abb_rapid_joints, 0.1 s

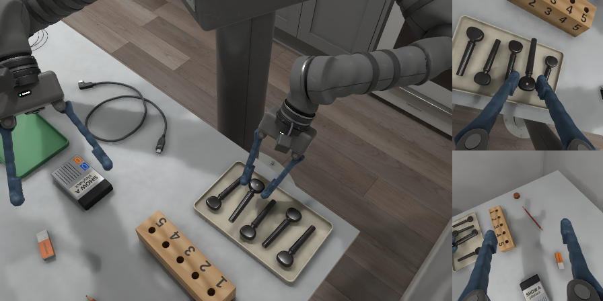R joints -45 43 71 141 -131 89 -23, 343 -507 246, 75 1 -66, 3 -100 2, 124. L joints 61 10 -84 109 -152 86 13, 392 -174 65, 13 -47 -87, -85 -50 15, 33. Camera 760 -433 795, -52 26 -81, 44 90 1
T_ROB_R: MoveAbsJ [-44.7,43.1,70.9,141.3,-131.2,89.1,-22.6], vmax, fine, tool0;
T_ROB_R: g_MoveTo 124.0;
T_ROB_L: MoveAbsJ [60.9,10.0,-83.6,109.0,-152.2,85.9,13.4], vmax, fine, tool0;
T_ROB_L: g_MoveTo 33.3;

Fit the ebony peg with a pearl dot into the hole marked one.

T_ROB_L: MoveAbsJ [60.5,6.0,-76.0,101.5,-145.8,90.6,20.7], vmax, fine, tool0;
T_ROB_L: g_MoveTo 25.5;
